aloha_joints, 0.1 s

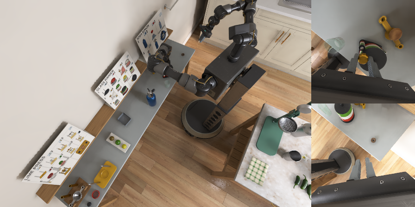R joints 108 57 -108 128 -57 4 -85, 459 -253 1044, 17 38 -91, 91 -41 0, 15. L joints 96 19 -112 96 -70 4 35, 525 156 932, -1 1 -100, 75 -66 -1, 29. Torso joints 786. Base. Camera -133 793 2250, 32 -22 -92, -69 -72 -7
[1.673, 0.334, -1.952, 1.677, -1.222, 0.063, 0.616, 0.26, 1.882, 1.003, -1.884, 2.228, -0.996, 0.068, -1.480, 0.14, 0.786, 0.000, 0.000, 0.000]

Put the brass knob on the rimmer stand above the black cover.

[1.675, 0.349, -1.954, 1.678, -1.221, 0.065, 0.602, 0.00, 1.882, 1.002, -1.884, 2.229, -0.996, 0.067, -1.478, 0.14, 0.786, 0.000, 0.000, 0.000]
